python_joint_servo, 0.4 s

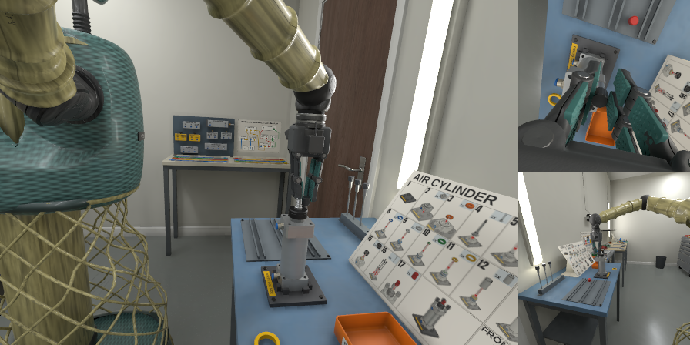R joints 134 58 40 114 105 72 -46, 661 -363 218, 1 0 -100, 100 -1 1, 20. Torso joints 712. Base. Camera 471 -862 376, 16 96 -22, 99 -15 6
arm.servo_j([2.334, 1.017, 0.690, 1.990, 1.838, 1.249, -0.801])
arm.gripper.move(0.020)
torso.move(0.712)
base.move(0.000, 0.000, 0.000)

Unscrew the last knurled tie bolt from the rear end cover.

arm.servo_j([2.317, 1.052, 0.725, 2.010, 1.818, 1.284, -1.391])
arm.gripper.move(0.010)
